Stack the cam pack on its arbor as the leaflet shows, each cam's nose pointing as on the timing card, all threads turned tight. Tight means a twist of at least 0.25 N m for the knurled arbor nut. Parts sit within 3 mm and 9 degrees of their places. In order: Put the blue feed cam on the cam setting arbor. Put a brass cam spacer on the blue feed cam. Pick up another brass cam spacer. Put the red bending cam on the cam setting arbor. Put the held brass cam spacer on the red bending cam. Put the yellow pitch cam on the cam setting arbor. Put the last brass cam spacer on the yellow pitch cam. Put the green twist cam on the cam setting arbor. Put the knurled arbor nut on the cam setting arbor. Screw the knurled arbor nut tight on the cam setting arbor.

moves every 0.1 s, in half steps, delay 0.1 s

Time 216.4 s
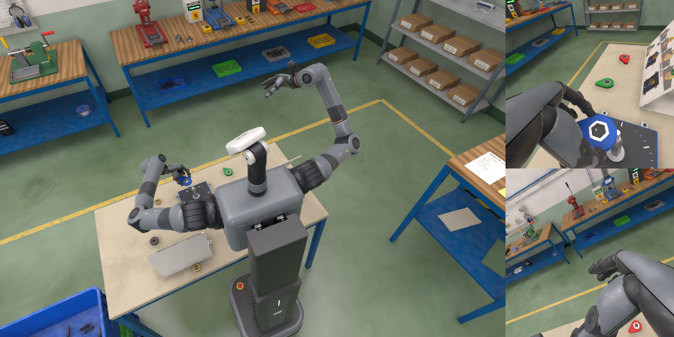C551 R512695523417552481493524597096t517487622i529606623m506607625r482607621e599732471 L398814489539589476462492408029t516485624i526422625m506455564r486457556e384753393

L521508492503504505500
L541518483504508507500
L539530482502506507500t505479496
L526534489503504505500
L514534494501502502500
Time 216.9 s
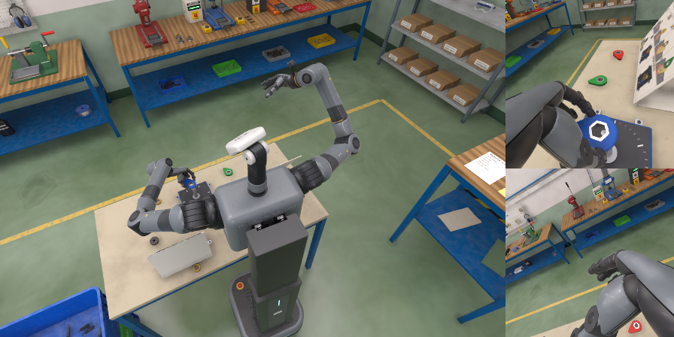C551 R512695522417552481493524597096t517487622i529606623m506607625r482607621e599732471 L405820486533591476459492409029t517485624i526422625m506455564r486457556e385755390

L504528499
L500522500
L500518500
L500516500
L501516498
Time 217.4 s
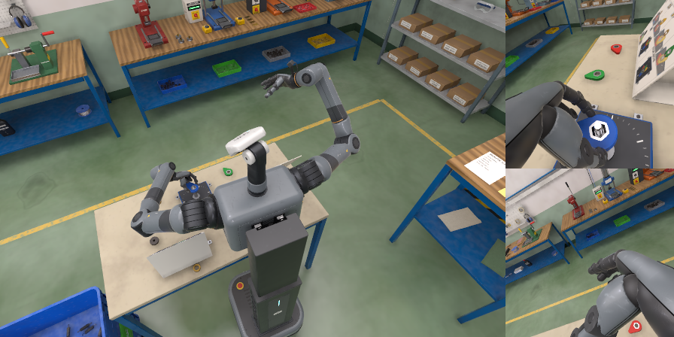C551 R512695523417552481493524597096t517487622i529606623m506607625r482607621e599732471 L405827486533591477459492409029t518485624i526422625m506455564r486457556e387758391

L501510498
hold
L500498500
Le496494501
hold
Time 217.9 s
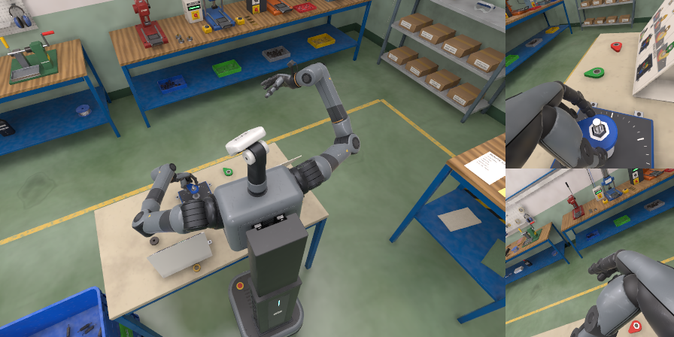C551 R512695523417552481493524597096t517487622i529606623m506607625r482607621e599732471 L405828486533591477459492409029t518485624i526422625m506455564r486457556e387758391

hold
hold
Lt503480496
L500506500
L500520500
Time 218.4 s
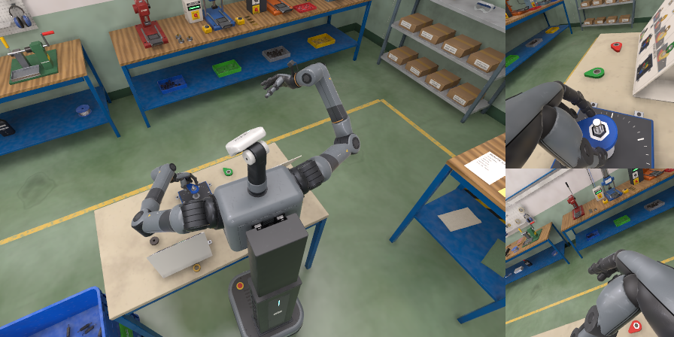C551 R512695523417552481493524597096t517487622i529606623m506607625r482607621e599732471 L405828486533591477459492409029t518485624i526422625m506455564r486457556e387758391

L500530500
L500534500
L500536500
L500536500
L500534500
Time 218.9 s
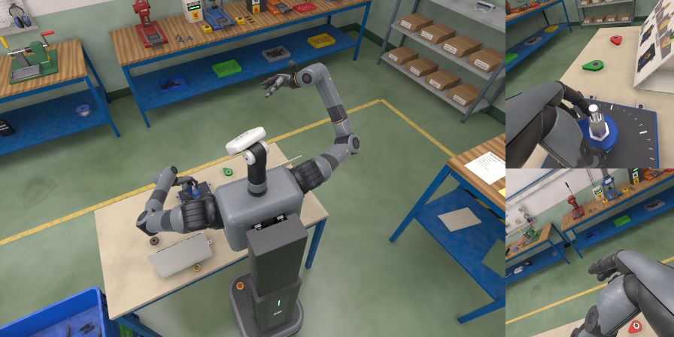C551 R512695523417552481493524597096t517487622i529606623m506607625r482607621e599732471 L405838486533591476459492409029t517485623i526422625m506455564r486457556e389761394

L500530500
L500522500
hold
hold
hold
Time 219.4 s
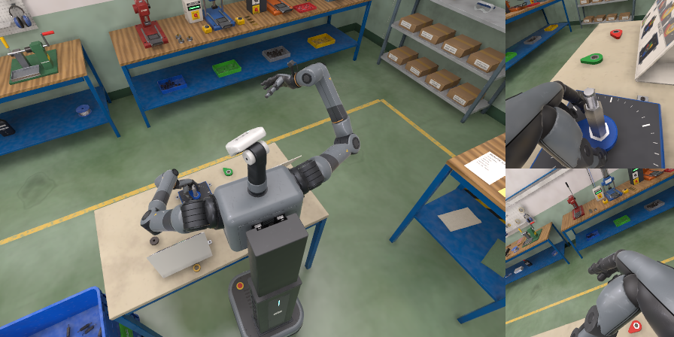C551 R512695523417552481493524597096t517487622i529606623m506607625r482607621e599732471 L405844486533591477459492409029t517485623i526422625m506455564r486457556e392764396

L501500498t502481497i498517497
Lt502484498i499513499
Lt501498501i500500502m500501503r500501502
L500500500t501512502i501484502m500500506r500501505
Lt500524499i502478499m500502508r500503507
Lt500523498i502477497m500501508r500501505
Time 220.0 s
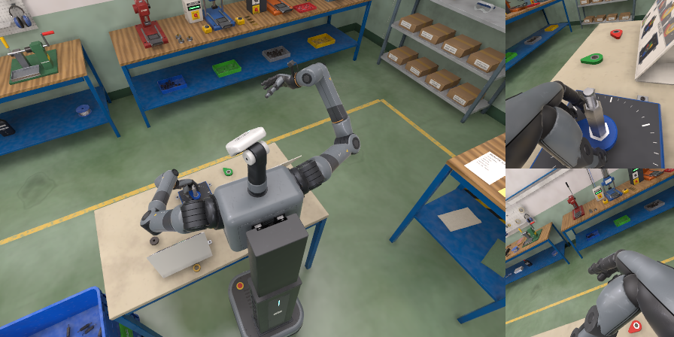C551 R512695522417552481493524597096t517487622i529606623m506607625r482607621e599732471 L405844486533591477459492409033t517487625i527418627m506456566r487458558e392764396

Lt500516497m500500506r500501506
Lt500509498
hold
hold
hold
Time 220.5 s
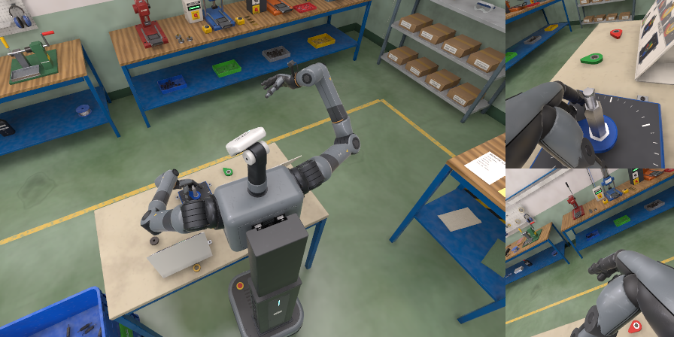C551 R512695523417552481493524597096t517487622i529606623m506607625r482607621e599732471 L405844486533591477459492409070t517513622i529395624m506456575r487460566e392764396

L498486501t500498501i500502501
L495470503t500492502i499508502
L488458505t500489501i499511501
L481454507t500487501i499512500
L471442512i499510496
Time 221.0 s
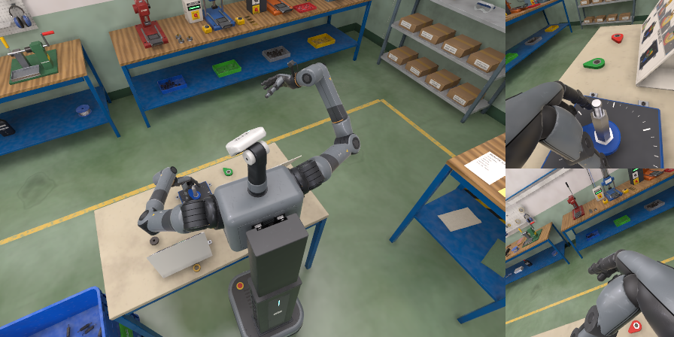C551 R512695523417552481493524597096t517487622i529606623m506607625r482607621e599732471 L403837487533592477459492409058t517505623i528404625m506456575r487460566e390762395

L466430517i499511490e479466508
L461424518t500497496i499511486
L464428516t500494492i500504493
L471442514t500489487i500502496
L478458510t500492496i500503500m500500499
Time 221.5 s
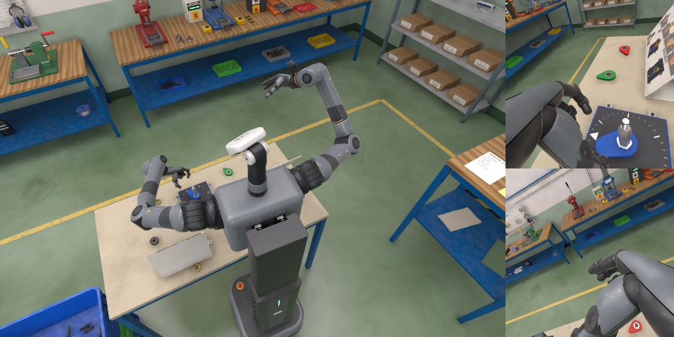C551 R512695523417552481493524597096t517487622i529606623m506607625r482607621e599732471 L393817492533592477459492409036t517491617i527419613m506456575r487460566e385753397

L488476505t500502500i500502497m500501500
Lt500499495m500501500
Lt500497498i500502500
Lt500500497i500500499m500499500
Lt500501500i500501499m500499500 B500500501
Lt500496499i500505498m500500498r500500498 B500500508
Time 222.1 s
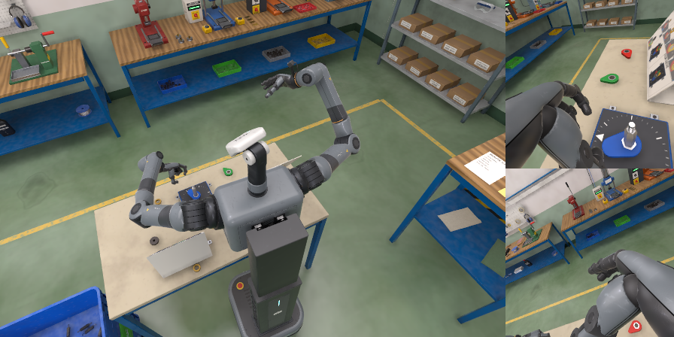C551 R512695523417552481493524597096t517487622i529606623m506607625r482607621e599732471 L392814492533591477459492409031t517487613i527422611m506456575r487460566e385752398

Lt500500499i500499500m500500501r500500501 B500500521
R498500499 Lt500496499i500502499m500500499r500500499 B500500537
R494500498 L495502496t500501497i500496501m500500501r500500501 B500500551
R490500497 B500500561
B500500568
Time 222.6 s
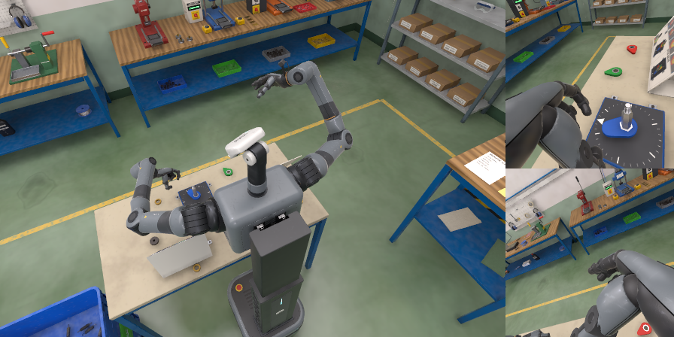C551 R495695523419552471482524595096t517487622i529606623m506607625r482607621e585733483 L379814478535591481470492405029t517485611i527423610m506456574r487460566e383752380

L499498498i500499500 B500500572
L501498498500498500500 B500500574
B500500572
B500500566
B500500558
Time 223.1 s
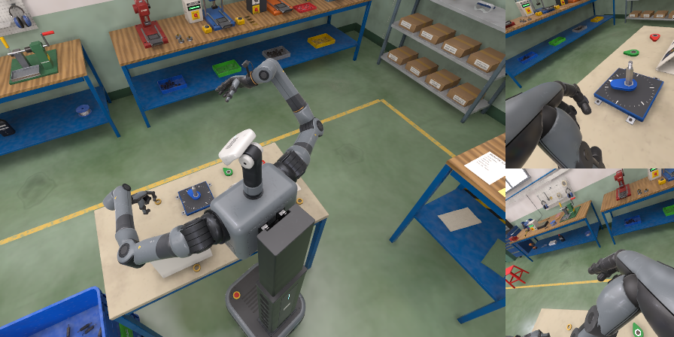C551 R461695515429552453459524588096t517487622i529606624m506607625r482607621e560732498 L359814444539591490495492401031t517486609i527421610m506456575r487460566e386752353

B500500547
B500500534
L503498503 B500500519
R505500504 L503498505
R507500504 L503498505500502500500
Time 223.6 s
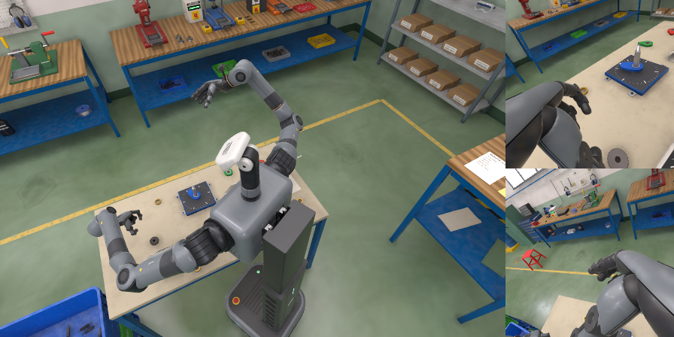C551 R439695506437552442446524580096t517487622i529606623m506607625r482607621e541732505 L351815419541591497511492401031t517486609i527421610m506456575r487460566e392752334

L503500503
hold
hold
hold
L488488490501492504500
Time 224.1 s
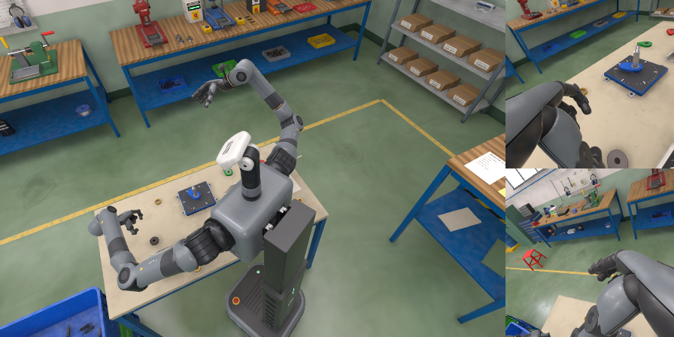C551 R440695507437552442446524580096t517487622i529606623m506607625r482607621e541733505 L351814420541591496509492401031t517486609i527421610m506456575r487460566e392752335

L474476482500484508500
L462464474501476511500
L453456469500472513500
L448452464502468515500
L446452463502466515500
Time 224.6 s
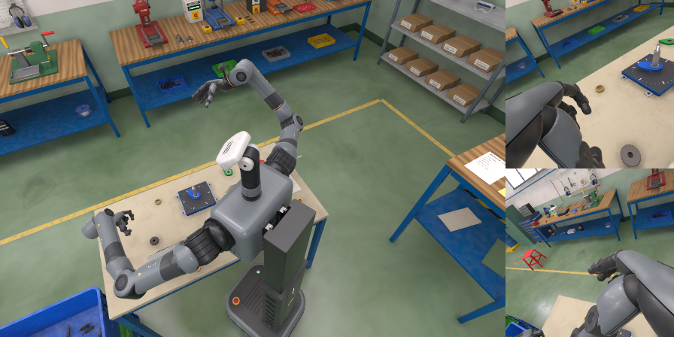C551 R440695507437552442446524580096t517487622i529606623m506607625r482607621e541733505 L343807415533594503526493404031t517486609i527421610m506456575r487460566e392748327

L446452463501466517500
L446450465499466516500
L446452465500466515500
L446452465501468517500
L448452464501468517500
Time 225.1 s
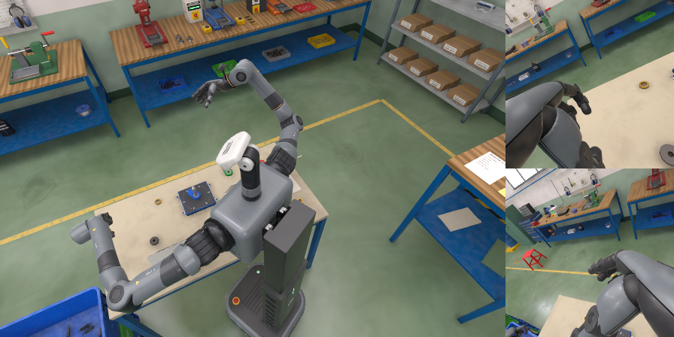C551 R440695507437552442446524580096t517487622i529606623m506607625r482607621e541733505 L326793405515598512559501419031t517486609i527421610m506456575r487460566e395739313

L450452464502466515500
L454458465502466515500e507474477
L458462465504466516500
L462464466504466516500
L464464466504466516500
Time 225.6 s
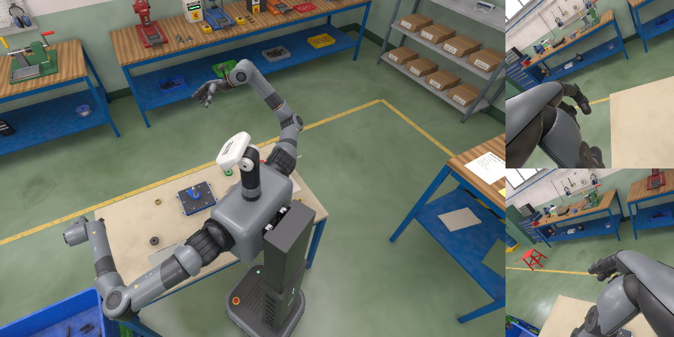C551 R440695506437552442446524580096t517487622i529606623m506607625r482607621e541733505 L314782396498599516578511439031t517486609i527421610m506456575r487460566e397734308

L466466467506466516500
L467466465506466516500
L469468465506466514500
L470470468506466514500
L483480468507466512500
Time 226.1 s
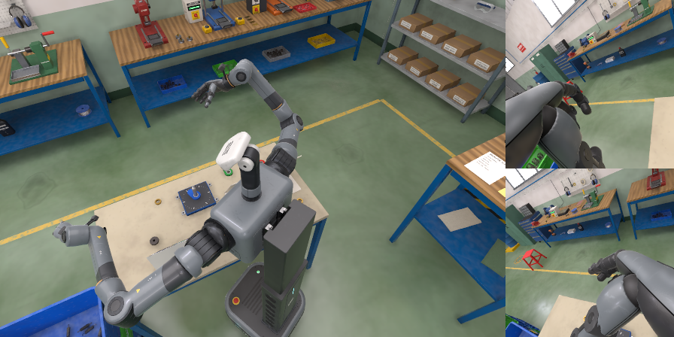C551 R440695506437552442446524580096t517487622i529606623m506607625r482607621e541733505 L303771385477596517592527470031t517486609i527421610m506456575r487460566e400735304

L495488469509466513500
L505494470511466514500
L509496469511466512500
L522504469514466510500
L536518471514466508500
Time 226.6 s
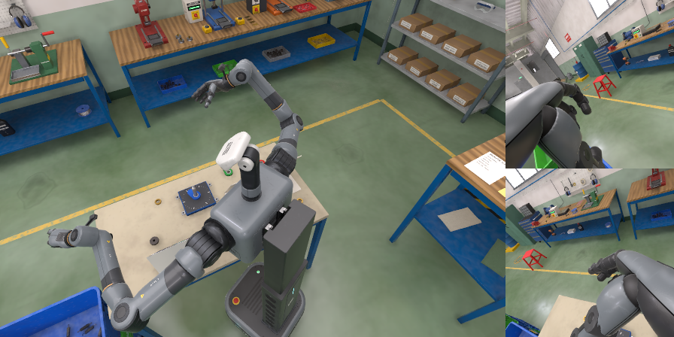C551 R440695506437552442446524580096t517487622i529606623m506607625r482607621e541733505 L302768378463591516593538500031t517486609i527421610m506456575r487460566e403740302

L560536474517468505500
L581548474520470504500e550540471
L592554471520474502500e562538467
L593554468520478502500e571538467
L594554466520484504500e580534464
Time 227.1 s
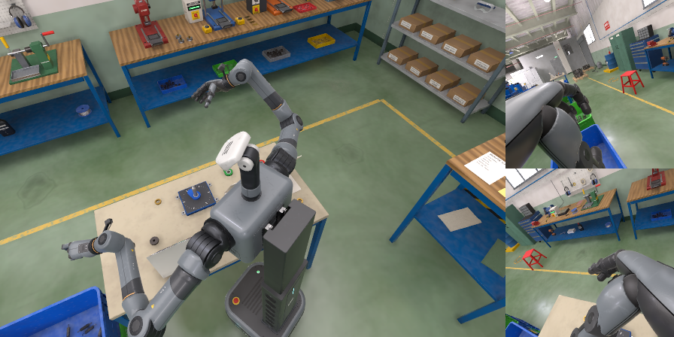C551 R440695507437552442446524580096t517487622i529606623m506607625r482607621e541733505 L319778370453586519586540533031t517486609i527421610m506456575r487460566e416750295

L593552463519488506500e589526460
L590548456521494506500e603514458
L590546452521500506500e616500456
L592546450521508506500e627488459
L592544452521512506500e633482467
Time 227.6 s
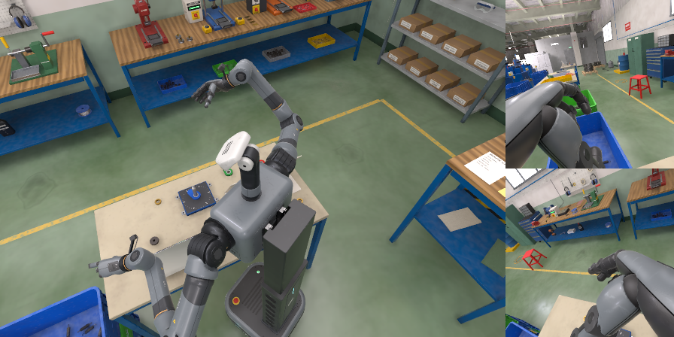C551 R440695507437552442446524580096t517487622i529606623m506607625r482607621e541733505 L343790359446578530580537548031t517486609i527421610m506456575r487460566e442755284

L593548468520514502500e622482483
L593554484518512497500e607486497
L592558500513510491500e589490504
L591560511510508486500e570494509
L587560518507506483500e558496509
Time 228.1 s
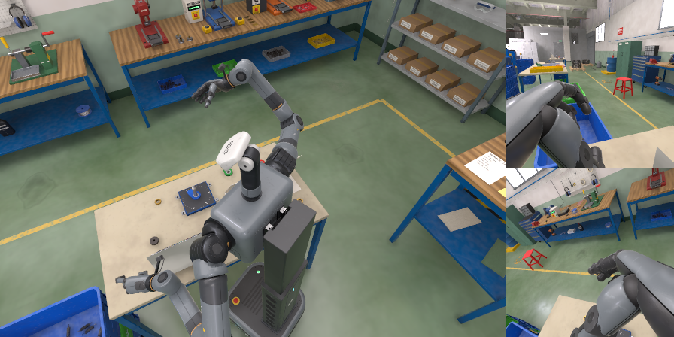C551 R440695506437552442446524580096t517487622i529606623m506607625r482607621e541733505 L368803353449572548584529545031t517486609i527421610m506456575r487460566e472751280

L585560522505504483500e547498512
L585558523505504483500e538498512
L584558525503504482500e533498510
L583558529501502482500e526504512
L581558535499500481500e523512515
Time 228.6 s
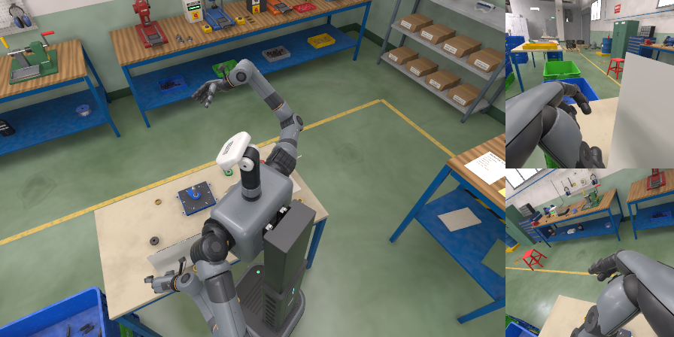C551 R440695506437552442446524580096t517487622i529606623m506607625r482607621e541733505 L392819359462576553589514543031t517486609i527421610m506456575r487460566e485751283

L581558537499500481500e520516518
L579558536498500480500e519518520
L576556533497500482500e518520522
L570550531499500483500e517518520
L555540525498500485500
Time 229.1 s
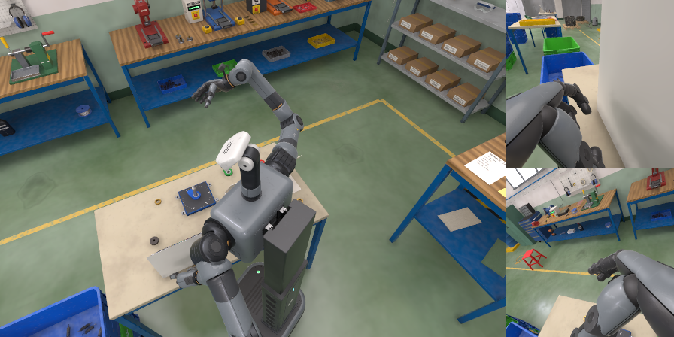C551 R440695507437552442446524580096t517487622i529606623m506607625r482607621e541733505 L414836369475582552590499544031t517486609i527421610m506456575r487460566e491755289

L538530518499500489500
L520516508
hold
hold
hold
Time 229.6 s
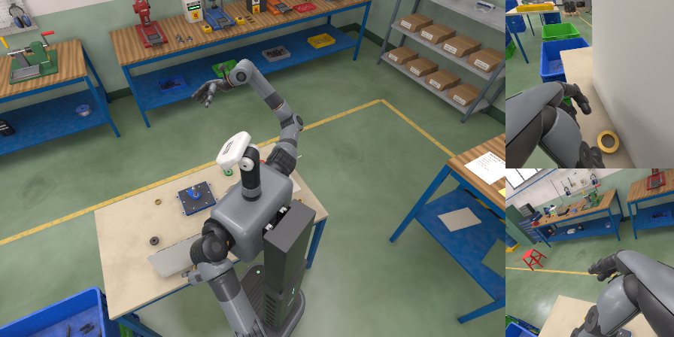C551 R440695507437552442446524580096t517487622i529606623m506607625r482607621e541733505 L424842373482584552589493544031t517486609i527421610m506456575r487460566e494758292

hold
L495514515498502499500
L491528529
L489534530
L490536526
L495532517
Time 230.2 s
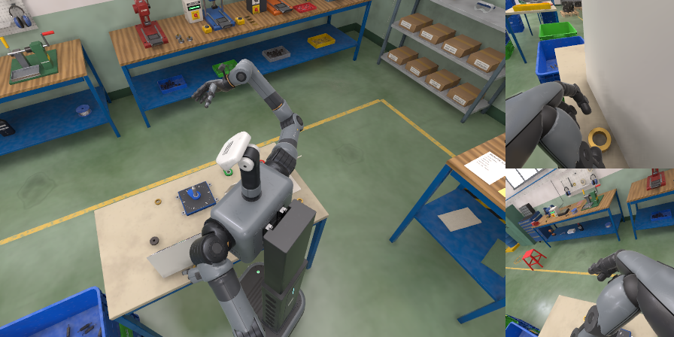C551 R440695507437552442446524580096t517487622i529606623m506607625r482607621e541733505 L422847377482584551590493543031t517486609i527421610m506456575r487460566e492764296

L498528508
L499526502
L500524500
L498514499e490506499
Lr500500501
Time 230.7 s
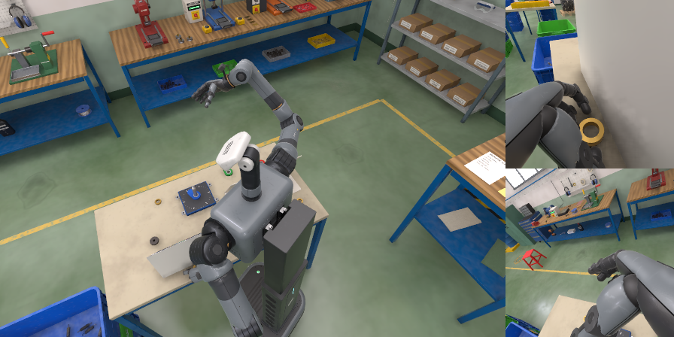C551 R440695506437552442446524580096t517487622i529606623m506607625r482607621e541733505 L421855380482584551590493543031t517486609i527421610m506456575r487460566e490769299

hold
hold
L500506500t500495499i500505499
hold
hold
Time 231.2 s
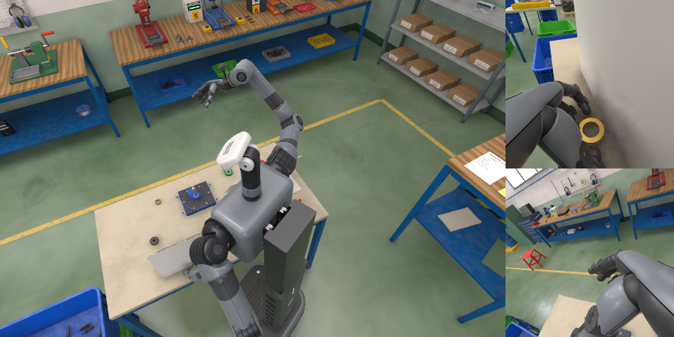C551 R440695506437552442446524580096t517487622i529606623m506607625r482607621e541733505 L421855380482584550590493543028t517484609i527423610m506456575r487460566e490769299

Lt500496499i500504499
Lt500496499i500506499
hold
Li500505500
Lt500501500i500501500
Lt500497499i500503498m500500497r500499498
